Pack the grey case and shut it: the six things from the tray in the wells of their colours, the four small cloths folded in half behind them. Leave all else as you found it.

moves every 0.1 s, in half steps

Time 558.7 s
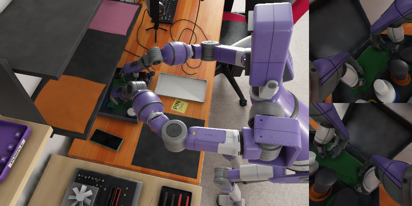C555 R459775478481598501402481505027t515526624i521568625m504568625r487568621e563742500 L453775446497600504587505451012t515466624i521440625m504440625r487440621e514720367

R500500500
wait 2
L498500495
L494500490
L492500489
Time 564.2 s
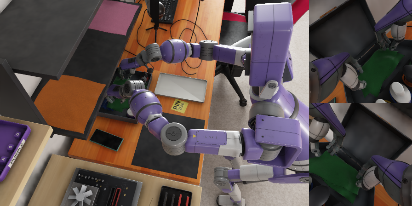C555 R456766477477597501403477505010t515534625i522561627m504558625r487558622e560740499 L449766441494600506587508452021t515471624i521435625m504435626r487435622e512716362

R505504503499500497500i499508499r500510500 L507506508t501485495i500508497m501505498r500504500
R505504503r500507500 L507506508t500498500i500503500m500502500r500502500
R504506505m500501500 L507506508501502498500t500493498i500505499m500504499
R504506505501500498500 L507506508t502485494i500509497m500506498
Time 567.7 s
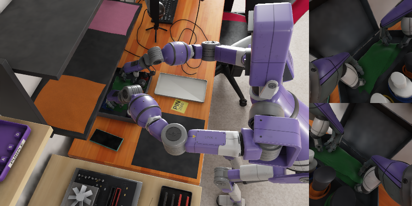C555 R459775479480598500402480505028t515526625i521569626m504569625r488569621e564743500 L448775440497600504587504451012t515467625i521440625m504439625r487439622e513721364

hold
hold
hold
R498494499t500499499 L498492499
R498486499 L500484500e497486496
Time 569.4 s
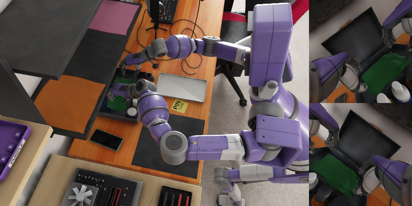C555 R462758476476597501403476507040t515520625i521575626m504574625r488575621e563738503 L453757437478597510590524463040t515481625i521426625m504426625r487425622e512714351

R505494496501500503500t500498500i500501500m500502500r500502500 L505496496499500502500t500503500i500497500m500498500r500497500
R523472478502500513500t500492500i500507500m500507500r500507500 L522474480503498511500t500508500i500492500m500492500r500492500
R542450461502500522500t500487500i500513500m500513500r500513500e530512516 L542450461507494520500t500513500i500487500m500487500r500487500
R553438454502500526500t500483500i500517500m500516500r500516500e531514515 L552436451509492525500t500517500i500484500m500483500r500483500
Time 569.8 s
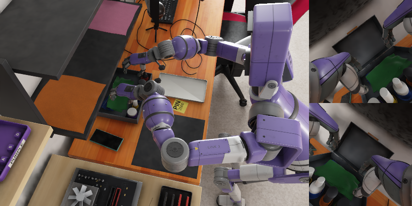C555 R468750470465594502407465506058t515511625i521584626m504584626r488584622e567739505 L458749431467594512587535467059t515490625i521416626m504416625r487415622e512712344

R551438453502500526500t500482500i500517500m500517500r500516500e524510511 L550436450509494525500t500518500i500482500m500482500r500484500
R536442451501500523500t500487500i500512500m500513500r500512500e506506501 L537442449509496521500i500488500r500488500
R523442446501500519500i500507499r500508500e489504492 L524444444507498517500
R518444446502500517500 L517444443505500516500
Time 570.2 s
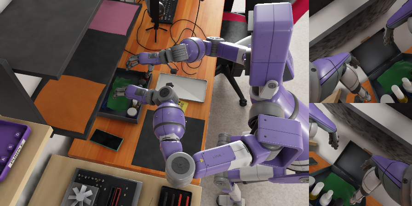C555 R474737459450586503414450506089t515495625i521599626m504599626r487599622e569741505 L465736420452586517581551471089t515505625i521401626m504401625r487401622e515710330

R518446446502500517500r500501500 L516444445505500516500
R516446445499500518500 L516444445507500517500
R514444441499498518500e471448503 L516446442507500517500
R505446432501498514500e460402510 L505450432504498514500
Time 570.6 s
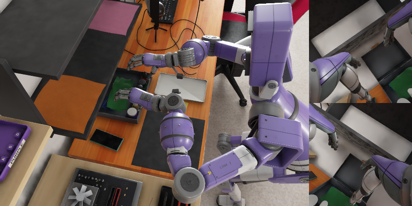C555 R477724447438579503422438505090t515495625i521600625m504599626r487600622e563736503 L468724407442579521574562474090t515505625i521401626m504401625r487401622e521708317

R497448423500496512500e452394496 L495448422503496511500
R491452417500494509500e448410474 L489450416502496508500
R489452416500496509500e449422461 L490452415502496508500
R490450415501496510500e450430450 L490448415503496511500
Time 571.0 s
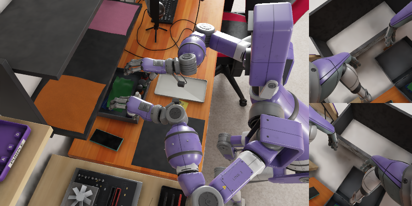C555 R475713429432574502426432503090t515495625i521600625m504599626r487600622e551716498 L466713389435574520570568478090t515505625i521401626m504401625r487401622e531705302

R491450417501494510500e456438446 L491450417503496511500
R489450416500494509500e461442442 L489452416504494509500
R490450419500496509500e464450437 L489450416504494509500
R487452427501496507500e471458441 L486452426
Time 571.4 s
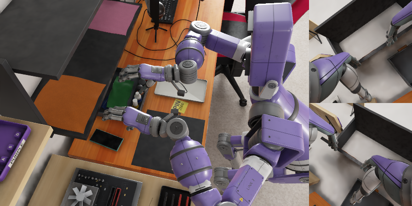C555 R472702411427569500431427500090t515495625i521600625m504599626r487600622e542703485 L463702371430568520566573482090t515505625i521401626m504401625r487401622e544704291

R483458443500496504500 L483458443501498503500
R479458450e485464453 L479458450
R482460449e489450453 L479460450499498502500
R483460447499498502500e498434453 L482460449501498503500
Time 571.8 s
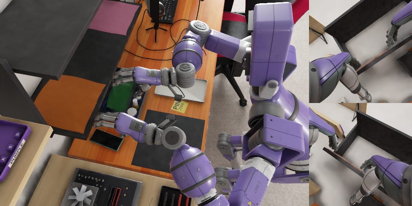C555 R468693399427568498432426499090t515495625i521600625m504599626r487600622e539694474 L459693360429568519565574482090t515505625i521401626m504401625r487401622e550702287

R483462452e503432456 L483462452
R490474472e504458472 L489476469
R498492492
L499500502
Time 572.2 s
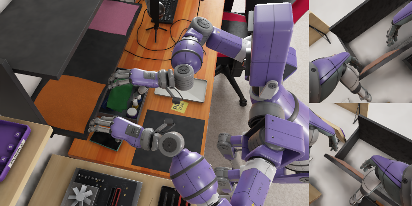C555 R466689394426567498433426499090t515495625i521600625m504599626r487600622e539685468 L457689354428567519565574483090t515505625i521401626m504401625r487401622e552702286

hold
hold
Lt500501500i499499500m500506500r500501500
Lt500503499i497497499m500524493r500519498
Lt500505499i495495499m501546474r501548482
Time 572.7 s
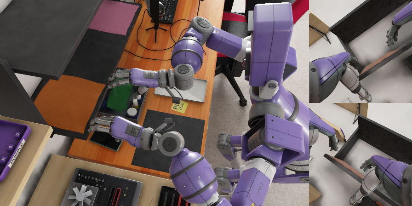C555 R466689394426567498433426499090t515495625i521600625m504599626r487600622e539685468 L457688354428567519565574483087t515506624i520400625m504409624r487405622e552702286

Lt500506498i495495498m502545458r502555458
Lt500504499m502530459r503536451
Lr502514466
Li500499500m501503490
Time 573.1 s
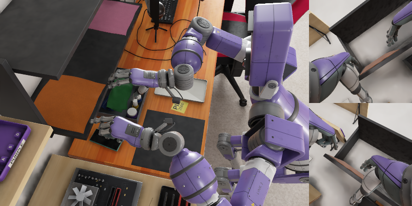C555 R466689394426567498433426499090t515495625i521600625m504599626r487600622e539685468 L457688354428567519565574483072t515512623i515395624m506456578r490459573e552702286

Lm500501496r500501493
hold
hold
hold
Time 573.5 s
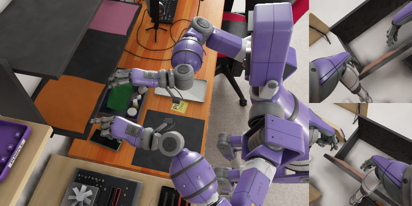C555 R466689394426567498433426499090t515495625i521600625m504599626r487600622e539685468 L457688354428567519565574483072t515512623i515394624m506457575r490460566e552702286

Rt500499499i499501500m500494499r500499500
Rt500497499i497503500m500472492r500482499
Rt500495499i495505499m501451472r501452483
Rt500494499i495504499m502454457r502444458
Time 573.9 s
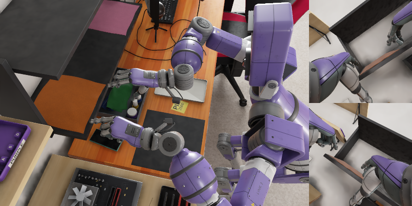C555 R466689394426567498433426499076t515491624i518604625m506560609r488565614e539685468 L457688354428567519565574483072t515512623i515394624m506457575r490460566e552702286

Rm501473462r502463450
Rm500491478r502486465
Rm501498493
Rm500500494r500499494
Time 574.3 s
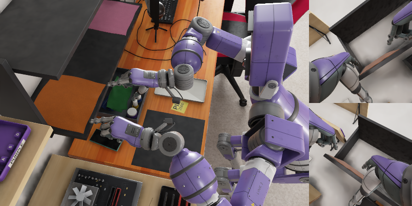C555 R466689394426567498433426499071t515488623i515605624m506543578r490540570e539685468 L457688354428567519565574483072t515512623i515394624m506457575r490460566e552702286

Rt500502501i500497501r500500496 Lt500493502i500502501
R495500502t500508501i500492501m500500497 L493502501t500487502i500508502
R489500503t500511501i500488501 L487502502t500485501i500511501
R484502505t500513501i500489500 L485502503t500489500i500512501
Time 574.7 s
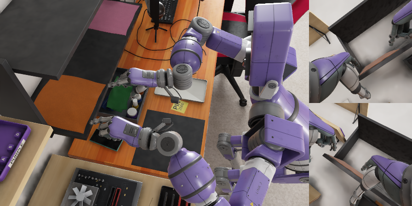C555 R465689394426567498433426499061t515494624i515596627m506544574r490540567e539685468 L456689355428567519565574483056t515500625i515402626m506457575r490460566e551702286

R484502505 L483502502t500492499i500511500
R486502504i500493499 L484502500i500512500
R486502504t500503498i500495500 L486502501t500494500i500505500
R486502504t500508499i500495500 L486502501t500495500i500504500
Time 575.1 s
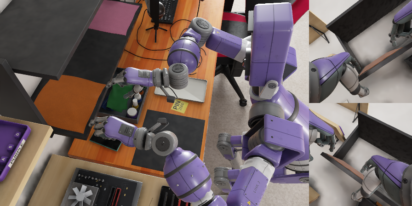C555 R461689395426567498433426499045t515505625i515586625m506544574r490540567e539686468 L452689355428567519565574483040t515491624i515415626m506457575r490460566e549702288

R486502504t500501500i500496500r500500499 L485502503t500495500i500503500
R486502504t501514500i501482499m500500498r500501498 L486502501t501487499i501513499m500500497r500499498
R486502504t500503500i500498500m501500500r500500499 L486502501t500499500i500502500m500500499r500499500
R486500504t500511499i500491499m500500499r500500499 L485502503
